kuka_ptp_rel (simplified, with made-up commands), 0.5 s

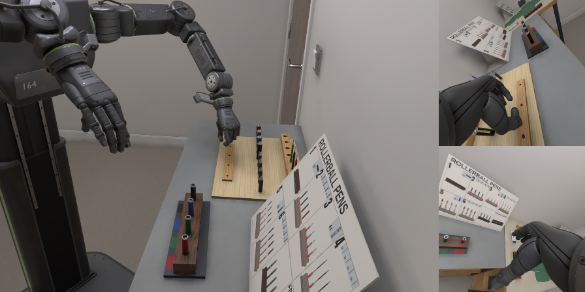R joints 124 46 -114 119 75 -69 76, 509 -147 349, 0 0 -100, 100 0 0, 81, tips 13 -10 103, 18 89 104, 3 90 105, -11 90 102, -24 88 86. L joints 86 90 -122 110 95 -21 -24, 395 380 80, -2 -2 -100, -84 55 0, 8, tips 15 -25 90, 15 -54 91, 5 -36 62, -8 -34 56, -18 -33 50. Torso joints 802. Base. Camera 977 -480 616, -51 73 -46, 81 58 2

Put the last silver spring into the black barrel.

R: PTP_REL {A1 -0.04, A2 -0.02, A3 -0.01, A4 -0.09, A5 0.01, A6 0.04, A7 -0.06}
L: PTP_REL {A1 -0.45, A2 2.16, A3 -3.33, A4 -15.06, A5 34.76, A6 -9.71, A7 -46.79}
L: GRIP(7.7)
